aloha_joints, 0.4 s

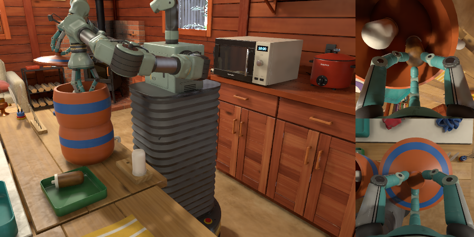R joints 116 58 -72 115 -133 128 -50, 475 -295 429, 54 2 -84, -39 -88 -27, 28, tips 0 -21 146, 21 13 146, -17 11 145. L joints 99 14 -73 91 -142 148 173, 475 42 303, 0 7 -100, -90 43 3, 30, tips 0 22 146, 19 -11 145, -21 -13 146. Torso joints 315. Base. Camera 794 1104 579, -55 -76 -35, -81 59 0
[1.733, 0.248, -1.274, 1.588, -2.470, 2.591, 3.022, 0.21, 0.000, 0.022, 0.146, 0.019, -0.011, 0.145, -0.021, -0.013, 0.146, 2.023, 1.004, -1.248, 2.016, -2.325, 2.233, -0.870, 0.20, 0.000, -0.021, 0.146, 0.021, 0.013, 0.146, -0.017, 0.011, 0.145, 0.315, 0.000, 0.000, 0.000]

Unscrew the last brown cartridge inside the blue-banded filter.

[1.839, 0.246, -1.382, 1.561, -2.301, 2.479, 2.442, 0.36, 0.000, 0.033, 0.146, 0.030, -0.017, 0.147, -0.029, -0.017, 0.146, 2.027, 1.004, -1.247, 2.019, -2.325, 2.237, -0.869, 0.09, 0.001, 0.003, 0.133, -0.021, -0.008, 0.113, 0.023, -0.008, 0.109, 0.315, 0.000, 0.000, 0.000]
